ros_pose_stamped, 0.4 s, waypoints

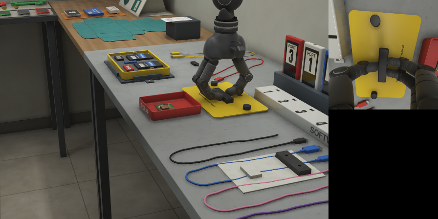R 440 -839 858, -1 1 -100, -70 71 1, 16, tips 0 -21 157, 15 18 159, -15 18 159. Base. Camera -637 -1195 1278, 83 41 -37, 44 -90 -1
pose: {position: {x: 0.4395, y: -0.8393, z: 0.8580}, orientation: {x: 0.379, y: -0.925, z: -0.005, w: 0.002}}
gripper: {position: 0.0161}
thumb: {thumb_x: 0.0000, thumb_y: -0.0209, thumb_z: 0.1571}
index: {index_x: 0.0152, index_y: 0.0177, index_z: 0.1592}
middle: {middle_x: -0.0152, middle_y: 0.0177, middle_z: 0.1591}
base: {forward: 0.0000, left: 0.0000, turn_left: 0.000}

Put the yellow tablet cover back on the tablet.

pose: {position: {x: 0.4395, y: -0.8393, z: 0.8830}, orientation: {x: 0.379, y: -0.925, z: -0.005, w: 0.002}}
gripper: {position: 0.0016}
thumb: {thumb_x: 0.0000, thumb_y: -0.0044, thumb_z: 0.1494}
index: {index_x: 0.0152, index_y: 0.0037, index_z: 0.1533}
middle: {middle_x: -0.0152, middle_y: 0.0037, middle_z: 0.1532}
base: {forward: 0.0000, left: -0.0001, turn_left: 0.000}
